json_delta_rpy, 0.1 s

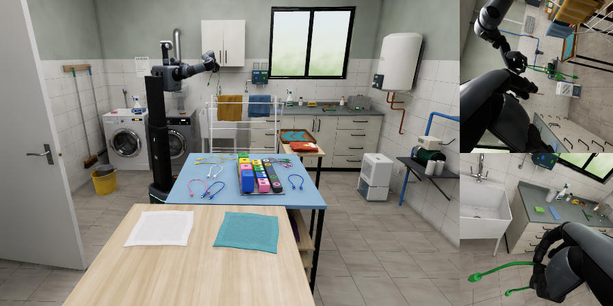R 529 -204 566, -4 14 -99, 100 2 -4, 0, tips 18 46 107, 25 60 107, 6 45 63, -14 43 56. L 447 123 563, 63 -20 -75, 0 97 -26, 96, tips 17 13 122, 29 -106 123, 6 -107 125, -18 -107 121. Base. Camera -1623 -2366 736, 70 63 -34, 67 -74 0

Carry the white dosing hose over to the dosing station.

{"base": {"forward": 1.5, "left": 0.0, "turn_left": -0.3}}
